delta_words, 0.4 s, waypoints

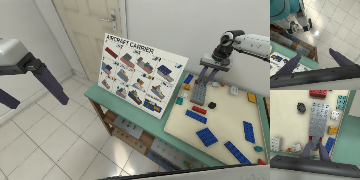R 406 465 453, 0 100 0, -88 0 48, 30. L -274 255 169, 0 100 0, -100 0 -9, 128. Base. Camera 499, 0 77 64, 100 0 0

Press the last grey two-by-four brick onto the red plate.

R down 21 tipaway 0 close 11 L right 0 B500500500
